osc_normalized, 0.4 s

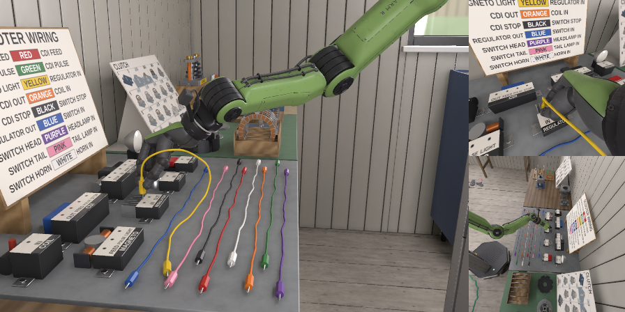R 541 -594 71, 56 -5 -83, -14 -99 -3, 1, tips 14 35 124, 16 58 125, 7 45 63, -10 43 56. Base. Camera 1077 43 358, -76 -59 -28, -61 79 0

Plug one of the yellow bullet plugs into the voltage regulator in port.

[-0.003, 0.005, -0.015, 0.014, 0.008, -0.012, 1.00, 0.000, 0.000, 0.000, 0.000, 0.000, 0.000, 0.000, 0.000, 0.007, 0.000, -0.001, 0.010, 0.000, 0.000, 0.000]
